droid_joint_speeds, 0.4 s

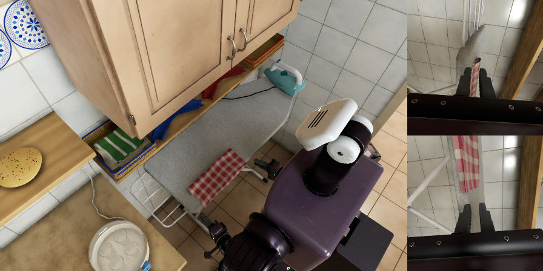R joints -22 41 -51 77 58 20 -38, 348 -297 904, 98 10 -17, 17 0 99, 14. L joints -11 23 -68 75 61 12 -55, 357 87 903, 97 -17 -18, 18 0 98, 13. Torso joints 944. Base. Camera 41 399 2140, 40 -42 -81, -74 -68 -2

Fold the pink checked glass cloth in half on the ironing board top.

[0.00, -0.01, 0.00, 0.00, 0.01, 0.00, 0.00, 0.88, 0.00, 0.01, 0.00, 0.01, 0.00, 0.00, 0.00, 0.88, 0.000, 0.000, 0.000, 0.000]
